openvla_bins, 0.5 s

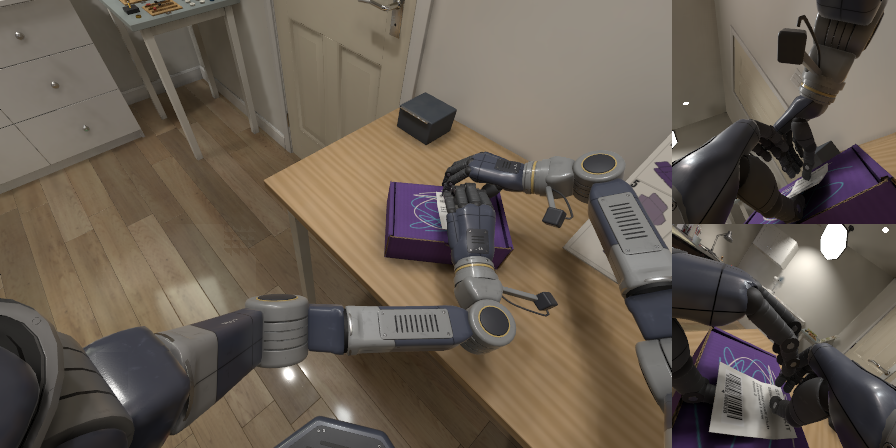R 246 -61 688, -41 36 84, -77 -63 -11, 13, tips 17 32 124, 21 61 125, 4 60 126, -13 62 122, -27 63 109. L 249 -25 632, 7 -35 94, -4 94 35, 60, tips 16 -6 122, 21 -81 125, 4 -80 125, -12 -80 122, -28 -80 110. Base. Head 12 52. Camera 1385, 0 -62 -79

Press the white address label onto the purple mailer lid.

128 128 128 128 128 128 71 127 128 128 128 128 128 128 128 128 128 128 128 128 128 128 128 128 128 128 128 128 161 128 123 129 128 128 128 128 128 128 128 128 128 128 127 128 128 128 128 128 128
